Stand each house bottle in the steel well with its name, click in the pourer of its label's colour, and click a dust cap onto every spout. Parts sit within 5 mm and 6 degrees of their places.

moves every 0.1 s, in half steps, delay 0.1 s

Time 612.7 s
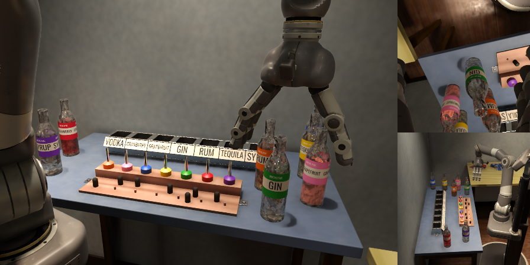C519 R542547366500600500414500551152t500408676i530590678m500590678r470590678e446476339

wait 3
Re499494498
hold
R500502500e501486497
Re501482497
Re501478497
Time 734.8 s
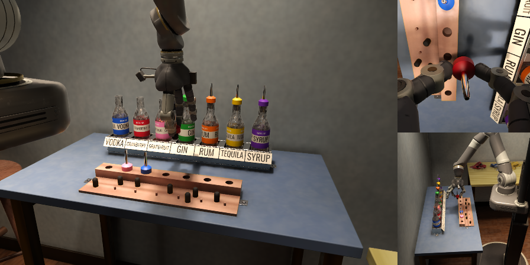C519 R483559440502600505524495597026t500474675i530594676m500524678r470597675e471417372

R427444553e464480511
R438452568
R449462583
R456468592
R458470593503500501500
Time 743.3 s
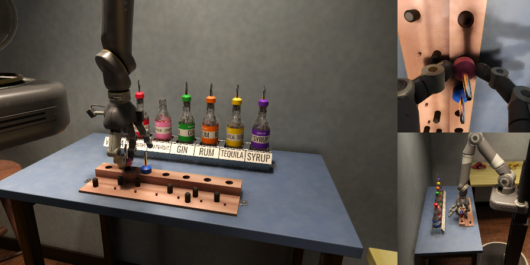C519 R448587439501600505524495597026t500475675i530608670m500525678r470608670e459425408

Ri500492505r500492505
R501496497
R500478500
R501456502
R504430507
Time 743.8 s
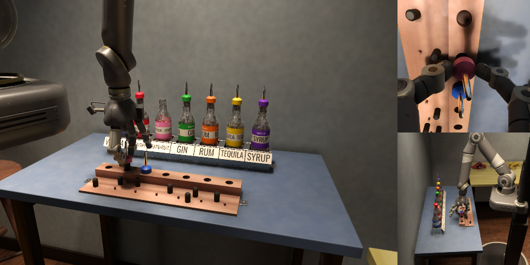C519 R448584440501600505524495597026t500475675i530599675m500524678r470599675e459423406

R508410512
R517404526
R525408538
R532414553e503484451
R535420562e507494470
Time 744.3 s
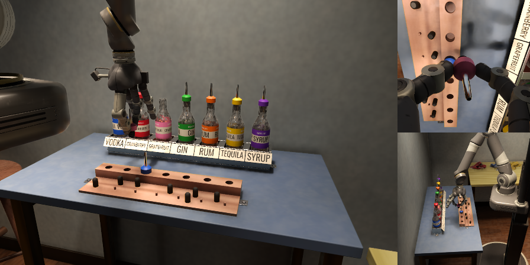C519 R453560447502600505524495597026t500475675i530599675m500524678r470599675e458412385

R538430572e512504490
R539438582e516512510
R537452591502500499500e524522528
R537466595
R539476597
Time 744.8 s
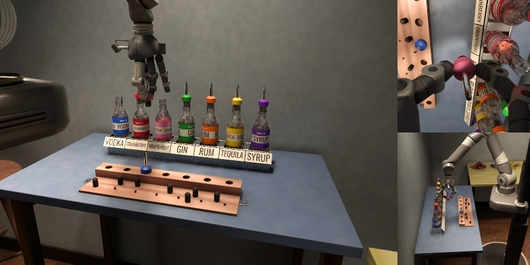C519 R462543468501600505524495597026t500475675i530599675m500524678r470599675e462414384

R538480595
R529486577
R519494555
R509498529
hold
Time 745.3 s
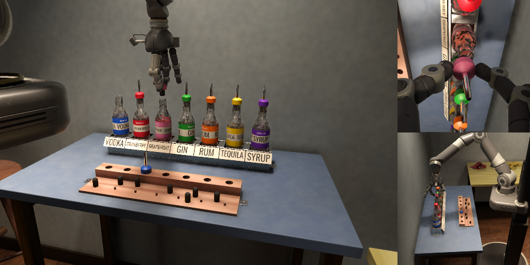C519 R470539489501600505524495597026t500475675i530599675m500524678r470599675e467424397

hold
R501500497502500499500
R500500500
Rt500513496i500501499m500477491r500501499
R498510501504500499500t500523491i500503498m500463482r500503498
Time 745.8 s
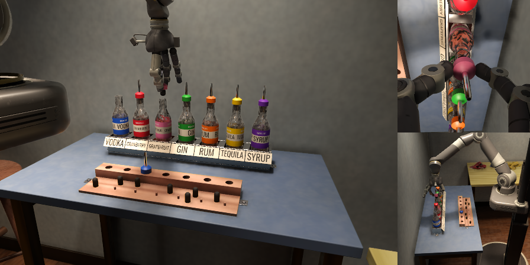C519 R471539489502600506524494597026t500475675i530599675m500524678r470599675e468424398

R497522499506500498500t500531486i500502499m500452473r500502498
R499530498i500499500m500452473r500499500
R500532500t500531485m500453473r500497501e515516508
R500534500t500531486m500454474r500495502
R500536500t500530486i500497501
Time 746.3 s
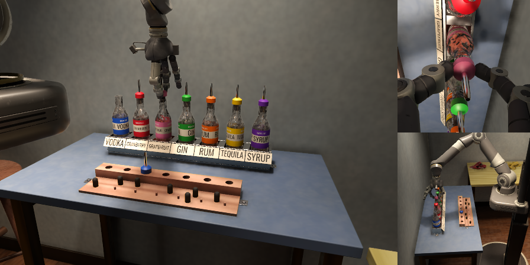C519 R470546489502600508524492597024t500476675i530599675m500523678r470599674e469426399

R500532500i500496502
R500534500t500531485r500498501
R501536502
hold
hold
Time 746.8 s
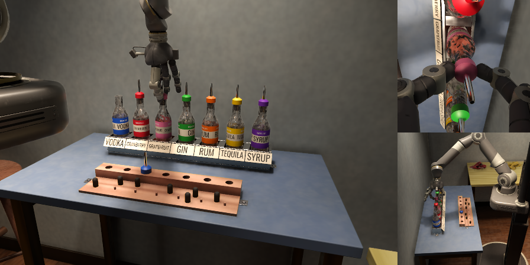C519 R470548489503600509524491597024t500478673i530595676m500525677r470595676e470427400

R500508500
R502486499
R501482502
hold
hold
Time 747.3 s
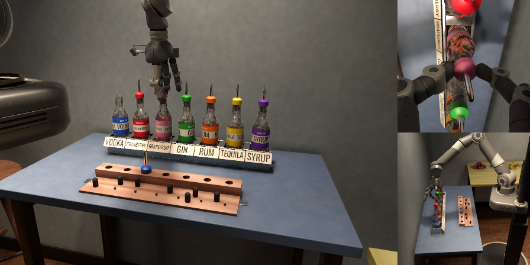C519 R470547489502600508524492597024t500477674i530595677m500525677r470595676e469426399

hold
hold
hold
hold
hold
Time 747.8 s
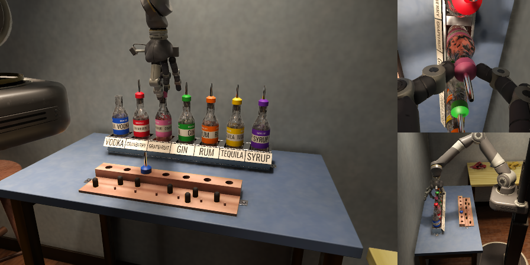C519 R470546489502600508524492597024t500477674i530595677m500525677r470594676e469426399

hold
hold
R500504500t500517494m500471489
R500510500t500502500m500497500
Rt500499500m500501500
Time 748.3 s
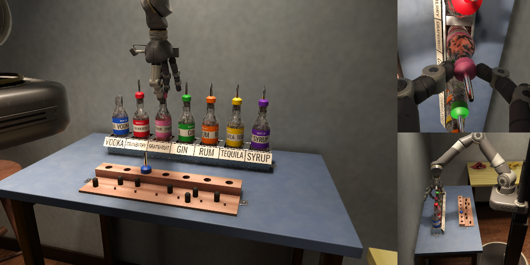C519 R470547489502600508524492597025t500477674i530595677m500525678r470594676e469426399

Rt500498500m500502500
Rt500497499m500503499
R500496500
R500482500t500498499
R501466497m500501500
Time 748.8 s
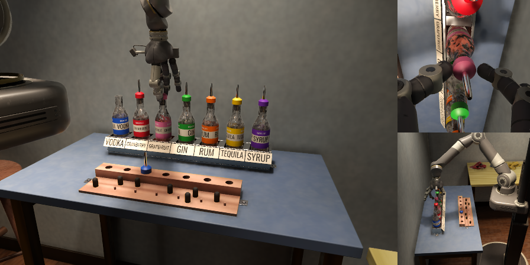C519 R470547489502600508524491597033t500473674i530595677m500529677r470594676e469426400

R508460493m500499500
R517460488t500498501i500511494m500500501r500511494
R529458472t500497502i500517491r500517491e501482464
R535458453498500501500t500496502i500519489r500517491
R522472430i500516489m500501500r500516490
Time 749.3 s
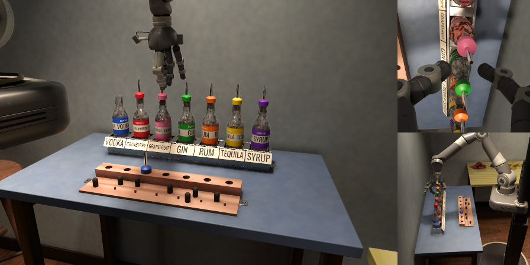C519 R475535485503600508524491597036t500470675i530607670m500530678r470606670e468421393

R502486413498500501500i500512490r500514489
R487494406496500501500i500510492r500511491
R482498403t500499500i500507494
R480510405e463468443
R478526410496500501500r500502499e469478455
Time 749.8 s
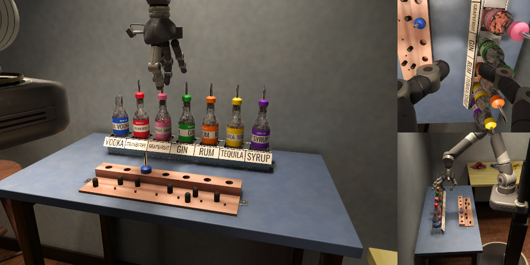C519 R474533460502600507524493597039t500468676i530623658m500531678r470623658e459410376

R476550424
R474570439
R477582453
R477588461r500502498
R480592469498500501500
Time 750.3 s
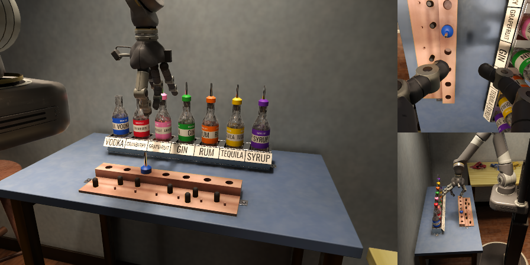C519 R467550442502600506524494597039t500468676i530624657m500531678r470623659e456408371

R482596476498500501500
R488598481e541542564
R491596486
R493588492
R495580497
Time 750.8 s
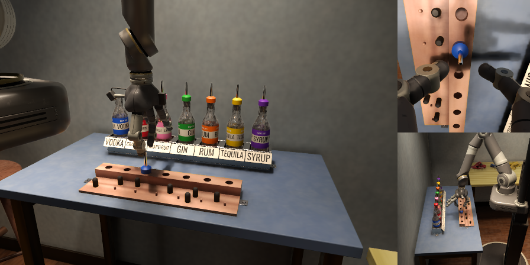C519 R464577436501600504524496597040t500468676i530624657m500531678r470623659e467418387

R499568498
R502556499
R502530499
R500508500
R500498500
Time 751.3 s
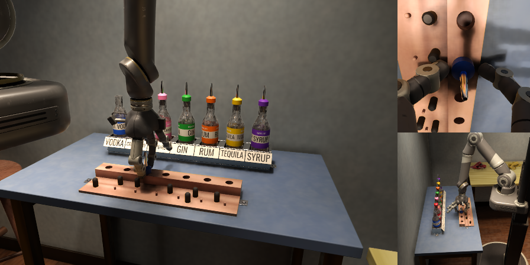C519 R463592436501600504524495597040t500468676i530624657m500531678r470623659e467428405

hold
hold
hold
Rt500505500m500492500r500502498
Rm500490500
Rm500495500
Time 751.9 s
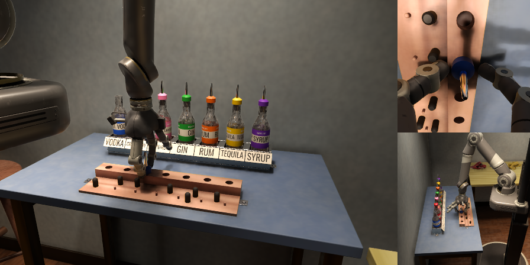C519 R463592436501600505524495597038t500468676i530624657m500530678r470623659e466428405

Rt500505500m500495500r500502498
R499500498t500502499m500495498
Rt500506498i500496504m500488496r500499501
Rt500510497i500493506m500481493r500495504
Rt500510497i500493506m500480493r500492506
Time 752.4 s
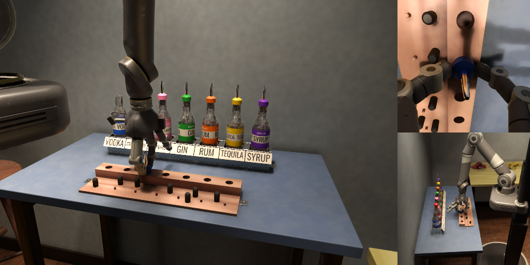C519 R463592436501600505524495597028t500473675i530623658m500525678r470621660e466427405

R499492498t500510497i500492506m500480493r500491507
R499476498i500492506r500492506
R499472498i500492506r500492505
Ri500492505r500494504
R500498500i500492505r500495503
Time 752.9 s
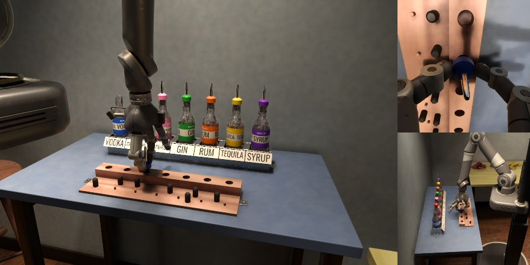C519 R463587436502600505524495597026t500474675i530611668m500523678r470608670e466425401

R501500502i500492505r500494503
Ri500492505r500495503
R500486500i500493504r500495502
R500466500i500496502r500495502
R499438503
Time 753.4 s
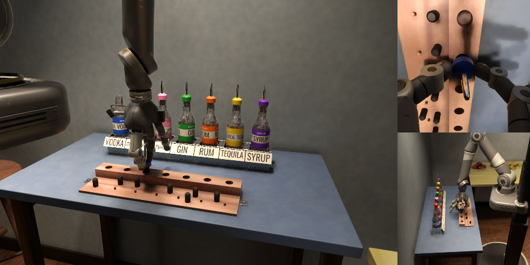C519 R463585436501600505524495597026t500474675i530600675m500523678r470601674e467424399

R494412506i500498500r500495502e490456415
R486398515
R476398524i500497501
R468402537
R460408546
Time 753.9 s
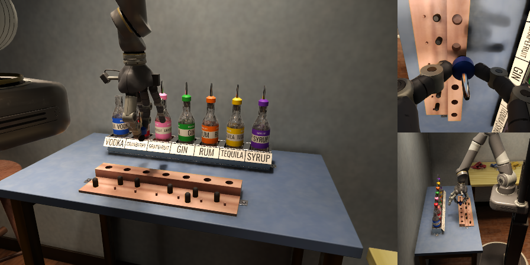C519 R459560440502600505524495597026t500474675i530596675m500523678r470595676e460412380

R456414554
R452422561e471486495
R449428571
R448434575
R450444581
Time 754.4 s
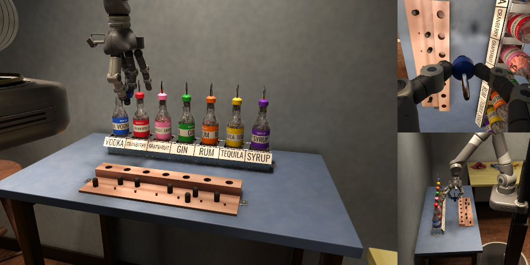C519 R447538456502600505524495597026t500474675i530595676m500523678r470595676e449406376

R455458590
R461480596503500501500
R467506601
R467524601e528552594
R466534599e520556595
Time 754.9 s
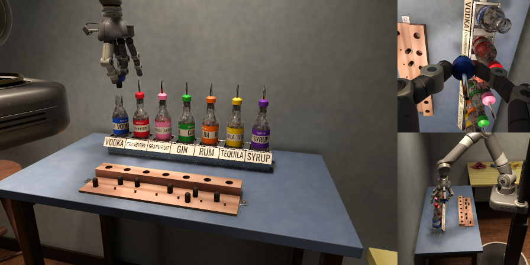C519 R435532482501600505524495597026t500474675i530595676m500523678r470595676e451412392

R470534585e506550580
R476526564e498538559
R487516538e496522535
R496506514e499508511
hold
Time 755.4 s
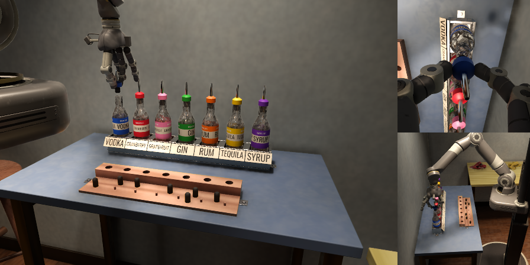C519 R429539500501600505524495597026t500474675i530595676m500523678r470595676e453424412

hold
R500500500502500499500
hold
hold
R500510500t500518493i500503499m500469486r500503499
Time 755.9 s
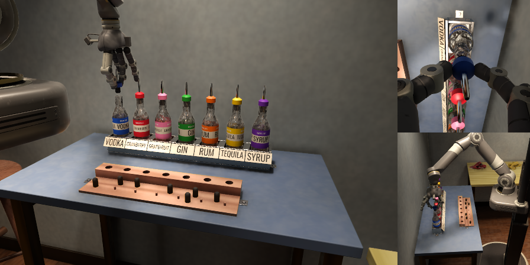C519 R429539500501600506524494597026t500474675i530595676m500523678r470595676e453424412

R501522502502500499500t500528488m500455475
R499530503t500530486i500501500m500453472r500501499
R498532501t500531486i500498501m500453472r500498501
R500534500m500453473
R502534499
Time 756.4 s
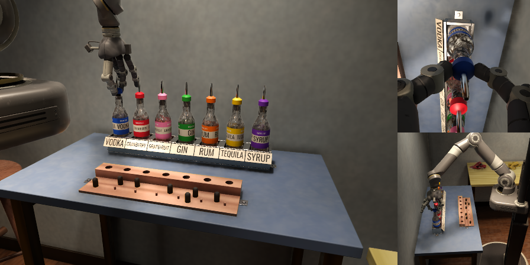C519 R429546500502600507524493597024t500474675i530597676m500522678r470596675e454426414

R500530500i500498500r500499501
R499536498
R501536502
hold
hold
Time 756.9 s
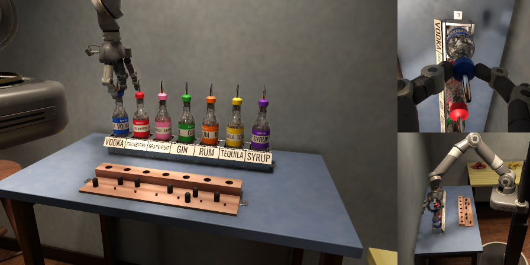C519 R429548500502600508524492597024t500476674i530594676m500523677r470595676e454428416

hold
R500508500
R500486500e502496493
R500482500
hold
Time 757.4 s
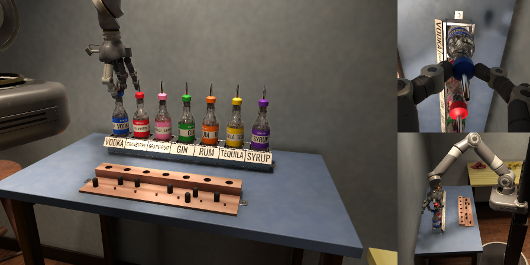C519 R429547501502600506524493597024t500475674i530594676m500522677r470595677e454427415

hold
hold
hold
hold
hold
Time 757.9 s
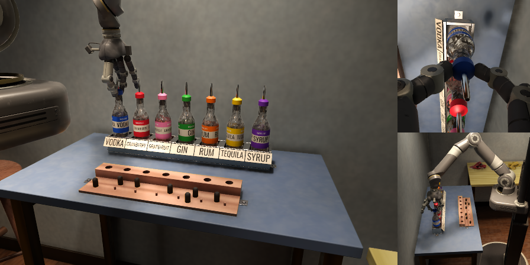C519 R429546500502600507524493597024t500475674i530594676m500522677r470595677e454427415

hold
hold
hold
hold
R500504500t500526489m500459479
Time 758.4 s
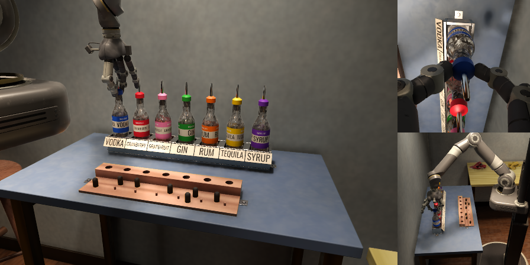C519 R429546500502600507524493597024t500475674i530594676m500522677r470595677e454427415

R500510500t500511496m500481493
Rt500499500m500500501
Rt500498500m500501500
Rt500497500m500503500
R500496500
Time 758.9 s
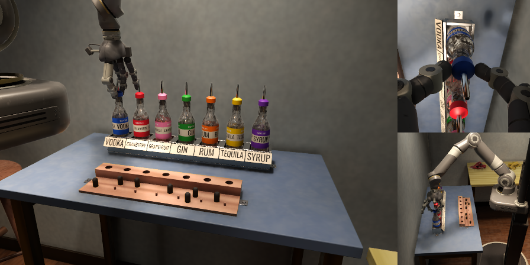C519 R429547500502600507524493597030t500472675i530594676m500525678r470595677e455427415

R500490500t500498500i500502499m500503500r500502499
R500482500m500502500
R500472500
R499464498i500506497m500501500r500506497
R499458498i500517491m500502500r500516491
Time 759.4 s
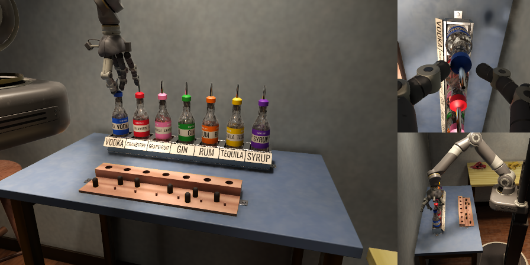C519 R429542500502600507524493597034t500470675i530596675m500527678r470597676e454426414

R499452498t500500501i500518490r500520487
R498450488498496501500t500499501i500520487r500519487
R497454471498490501500r500513490
R496466449501480502500i500510492r500508493e506470448
R493480427501472504500r500505496
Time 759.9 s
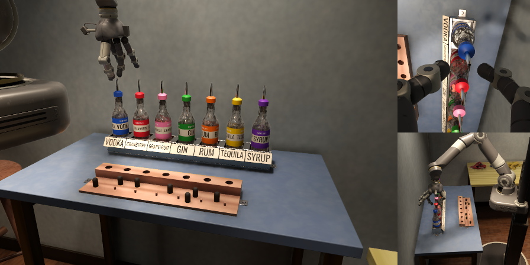C519 R428530496501600507518493598037t500469676i530620661m500529678r470621660e452419406

R493494412500468506500
R490504402498466507500
R490512402498464507500i500501499
R491520404498464507500e514484437
R493536412498468507500
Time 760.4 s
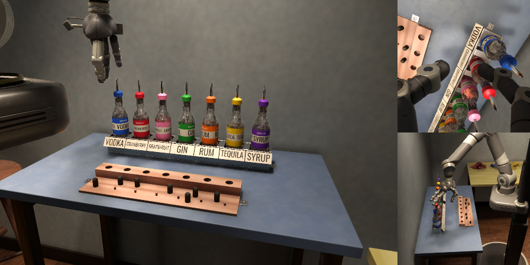C519 R426530471494600507486492599037t500469676i530624657m500529678r470625657e452410386

R498554421498470507500
R502572428495472506500
R507584435495476506500
R508592439497478505500
R509592443499478503500
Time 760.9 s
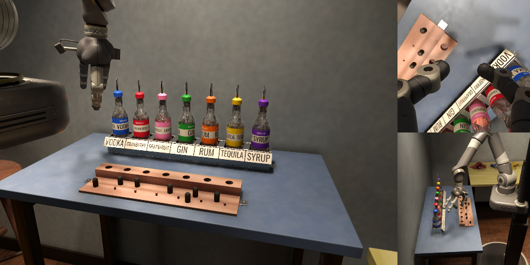C519 R426548450487599502461493592037t500469676i530624657m500529678r470625657e460412380

R510592444499478503500e539536532
R512592444499480503500e539540538
R512592446499480503500e531540545
R511588448499482503500
R509578455498484501500
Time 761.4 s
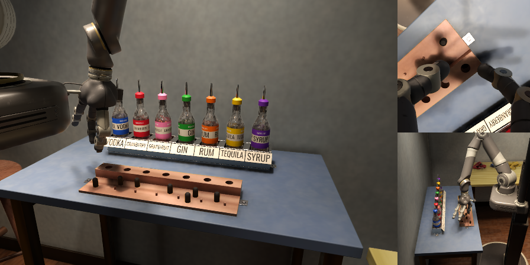C519 R429575434484599498443492582037t500469676i530624657m500529678r470625657e471423390

R509564463498486501500
R506548473500490500500
R504532480500492500500
R501514489
R501504497
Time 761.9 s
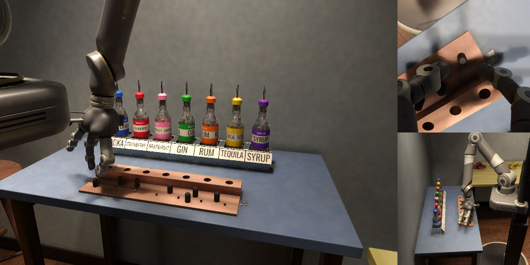C519 R430589426483598495435492575037t500469676i530624657m500529678r470625657e474431401

hold
hold
R497518499t500504500m500496500
R493536498t500508498i500498502m500488497r500499501e489522543
R494534500t500503500i500501500m500497500r500500499e488522542
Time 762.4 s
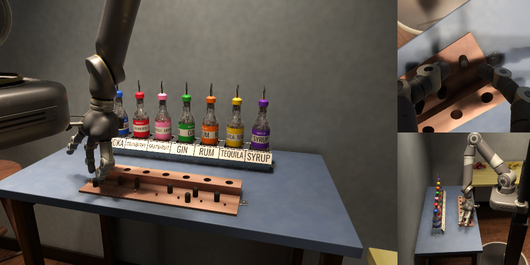C519 R430592426483598495435492575034t500470676i530624657m500528678r470625657e473432404

R496524501t500510497i500497502m500485495r500498501e487514531
Rt500499501i500500499m500504501r500501499e490506516
R500502500i500501499r500505496
R500500500r500505496
Ri500505496
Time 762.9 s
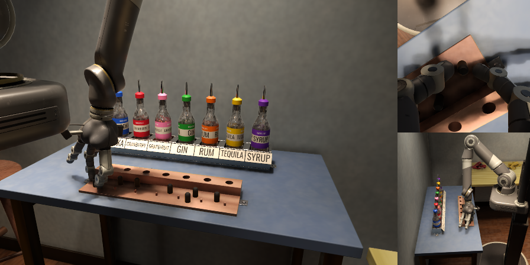C519 R429596426483598495435492575026t500474675i530621661m500524677r470623658e471436411

Rt500504500m500497500
R499500498t500505500m500496500
Rt500505500
Rt500505500m500496500
Rt500505500m500496500
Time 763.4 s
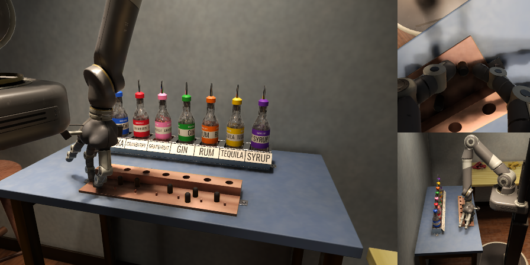C519 R429596426483598495435492575021t500477676i530624657m500522678r470623658e470436411

Rt500505500
Rt500505500m500496500
Rt500504500m500496500
Rt500499500
Rt500502499m500497499
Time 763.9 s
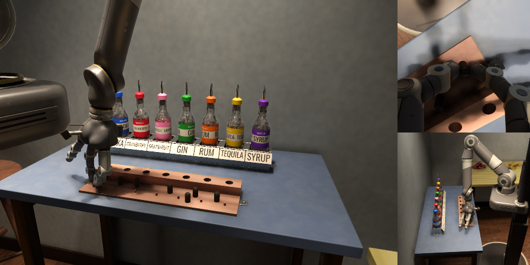C519 R429596426483598495435492575012t500482676i530625657m500518678r470623658e470436411

Rt500506498i500497503m500493497r500498501
Rt500509497i500493506m500490496r500494505
R500498500i500493506r500491507
R500486500t500509497i500492506m500489496r500493506
R500474500t500508497i500492506r500495504
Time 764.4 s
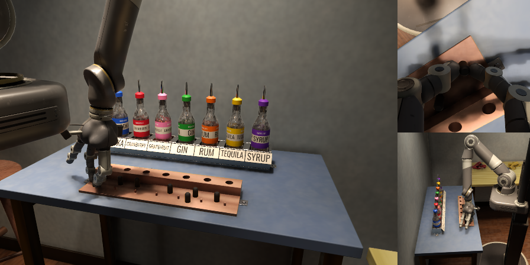C519 R429596426483598495435492575010t500483676i530618662m500517678r470613667e470436411

R499480498i500492506r500497502
R499494498i500492505
Ri500492505r500498501
Ri500493504r500498501
Ri500493504r500497502
